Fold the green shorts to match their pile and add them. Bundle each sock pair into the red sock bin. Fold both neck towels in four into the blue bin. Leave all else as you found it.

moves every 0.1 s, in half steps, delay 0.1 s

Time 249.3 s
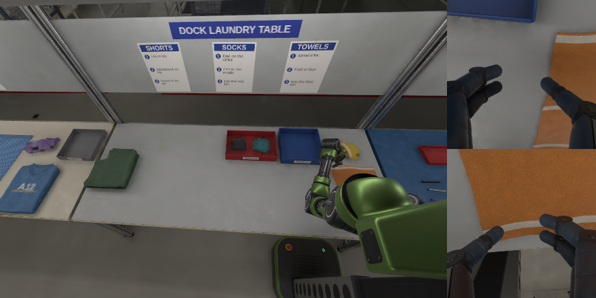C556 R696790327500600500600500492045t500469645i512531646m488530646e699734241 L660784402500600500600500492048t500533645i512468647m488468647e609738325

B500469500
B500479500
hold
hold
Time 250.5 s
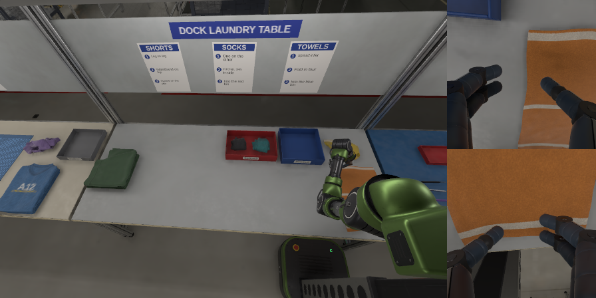C556 R705790327500600500600500492045t500469645i512531646m488530646e708734240 L669784402500600500600500492048t500533645i512468647m488468647e618738324

R498508498 L526500498t500499500i500501500m500501500
R498518496 L554502500t500495499i500504499m500504499
R498526496 L576506500t500498500i500502500m500502500
R498530496 L582510500t500494499i500505499m500505499
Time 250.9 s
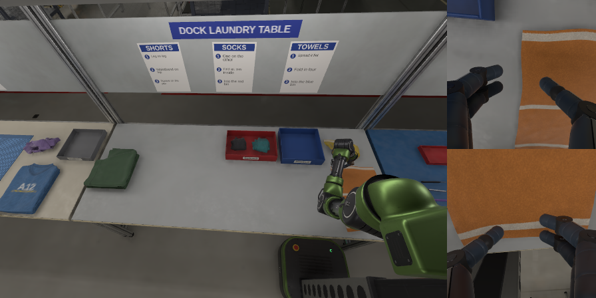C556 R704792327500600500600500492045t500469645i512531646m488530646e708734240 L676785402500600500600500492043t500530645i512470646m488470646e621737326

R498530496 L582514502t500501500i500500501m500499500
R498530496 L580520500
R498530496 L578526500502498500500t500503501m500498501
R496528496 L576532498i500499500
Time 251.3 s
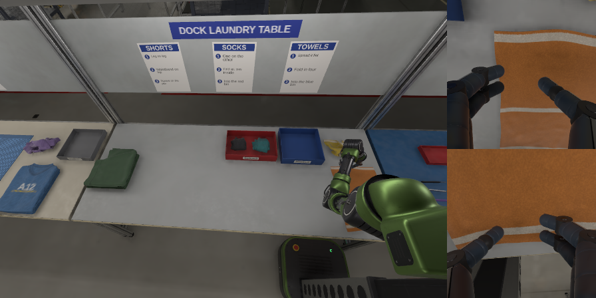C556 R704797326500600500600500492045t500469645i512531646m488530646e708734240 L689788402500600500600500492044t500531645i512470647m488470646e627734330

R496530496 L574538499
R496528496 L570542499
R498530496 L562552497
R498528496 L554558498
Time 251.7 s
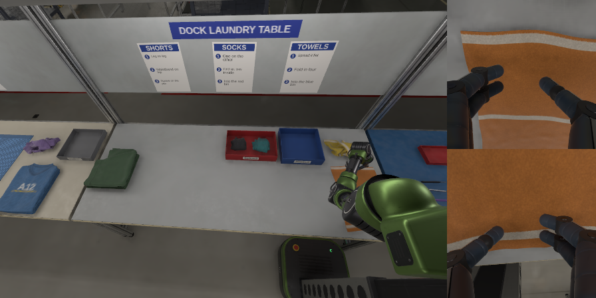C556 R704802326500600500600500492045t500469645i512531646m488530646e709734240 L701795403499600500600501493045t500532646i512470647m488470647e634730333

R496530496 L544566497500500498500
R496528498 L534568498
R496520498 L520550497
L510528497
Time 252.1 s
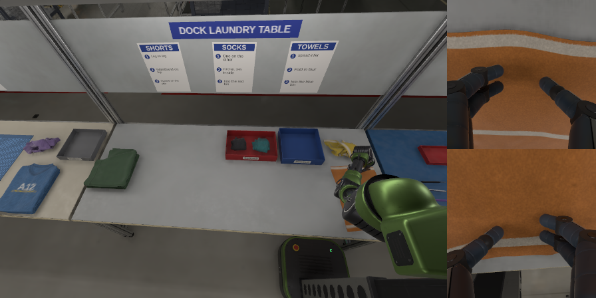C556 R703807326500600500600500492045t500469645i512531646m488530646e709734240 L707806402500600500600500493045t500532646i512470647m488470647e640725338

hold
hold
hold
hold
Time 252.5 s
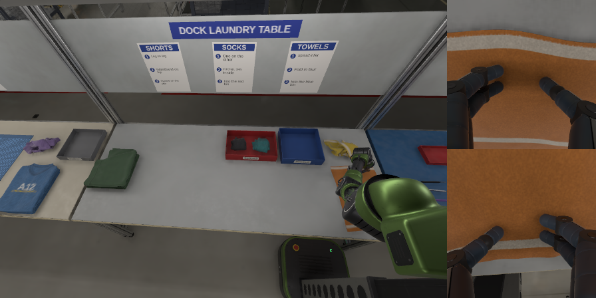C556 R703807326500600500600500492045t500469645i512531646m488530646e709734240 L708807402500600500600500493045t500532646i512470647m488470647e640725338

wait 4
R498500498
R498502498 L498502498
R498504498 L498504498
R498506498 L498506500
R498506500 L498506500
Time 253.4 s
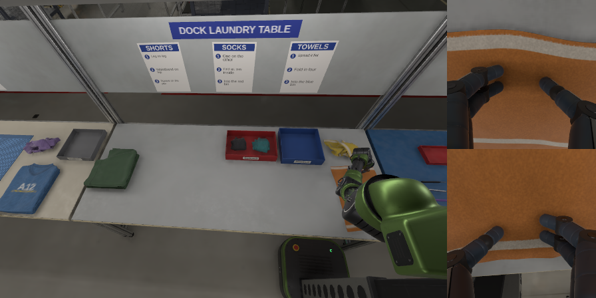C556 R703808326500600500600500492045t500469645i512531646m488530646e709734240 L708808402500600500600500493045t500532646i512470647m488470647e640724338

R498506498 L498506498
hold
L498504498
Ri500500501
Rt500499501
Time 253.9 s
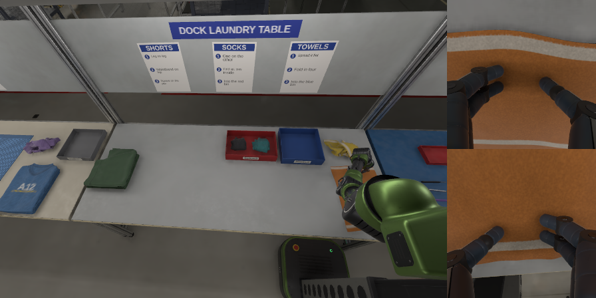C556 R703808326501600500600499492044t500469646i512531647m488530646e709734241 L708808402500600500600500493045t500532646i512470647m488470647e641724339

hold
Ri500499501m500500501
Lt500500499
Lm500499500
hold
L498504498
Rm500501500
hold
Rt500504500i500495500m500495500 Lt500497501i500504500m500503500
Rt500505500i500494500 Lt500496501i500505500m500504500
Rt500506500m500495500 Lm500504500
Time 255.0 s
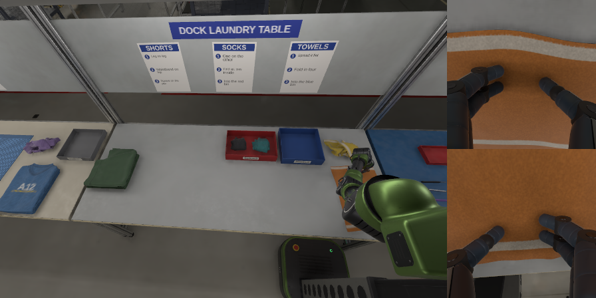C556 R703808326501600500600499492039t500471646i512528647m488528647e709734241 L708808402500600500600500493041t500530645i512472647m488471646e641724339

Rt500506500i500494500m500495500 Lt500495500i500505500m500504500
R500502498t500506500i500494500m500495500 Lt500495500i500505500m500504500
R500504498t500506500i500494500m500495500 Lt500495500i500505500m500504500
Rt500506500i500494500m500495500 Lt500495500i500505500m500504500
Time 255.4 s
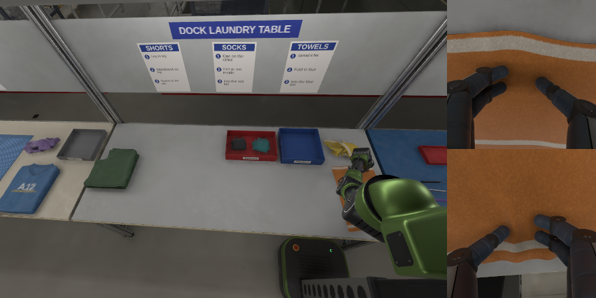C556 R703808326500600500600500492027t500478646i512522647m488522647e709734241 L708808402500600500600500493032t500525646i512477646m488475646e641724339

Rt500506500i500494500m500495500 Lt500495500i500505500m500504500
Rt500506500i500495500m500495500 Lt500495500i500505500m500504501
Rt500506500i500495500m500495500 Lt500495500i500505500m500504501
Rt500506500i500495500m500495500 Lt500495500i500504500m500504500
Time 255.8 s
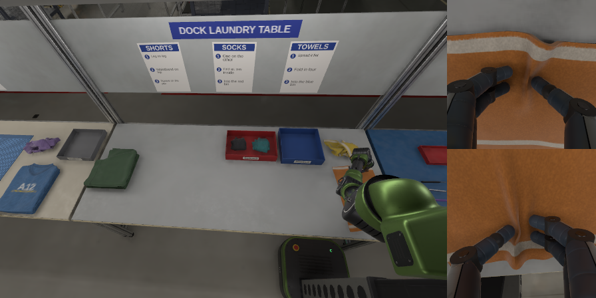C556 R703808326500600500600500492015t500485646i512517647m488517647e709734241 L708808402500600500600500493022t500520646i512482646m488479647e641724339

Rt500506500i500495500m500495500 L498506496t500495500i500505500m500505500
Rt500506500i500495500m500495500 Lt500495500i500505500m500505500
Rt500506500i500495500m500495500 L498504498t500495500m500504500
Rt500502499i500495500m500495500 Lt500495500i500505500m500504500
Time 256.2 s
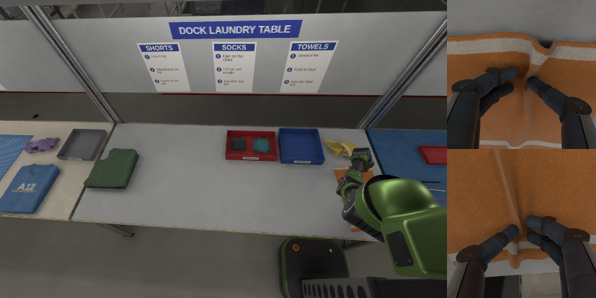C556 R703808326500600500600500492007t500489647i512513647m488512647e709734241 L708808402500600500600500493012t500514646i512487646m488484646e641724339

R500504498i500494500m500494500 Lt500495500i500505500m500504500
Ri500494500m500494500 Lt500494500i500505500m500504501
Ri500499499m500493499 Lt500494500i500505500m500504501
R498504496m500493499 Lt500499499i500506500m500505500
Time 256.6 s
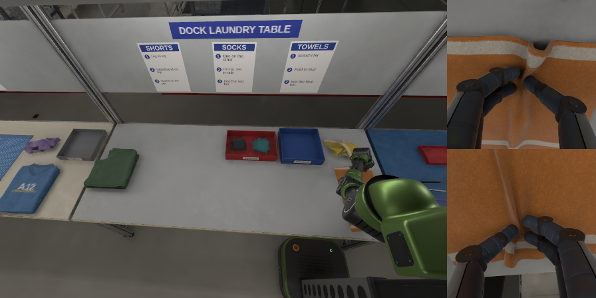C556 R703808326500600500600500492005t500487646i512510647m488509648e709734241 L708808402500600500600500493005t500511647i512490647m488487647e641724339

Ri500497499m500497499 Li500506500m500506500
Rt500512495i500490497m500491496 Li500507499m500506500
Rt500521489i500483493m500484492 L498504496i500508499m500506499
Rt500527485i500479490m500479489 Li500503499m500502499
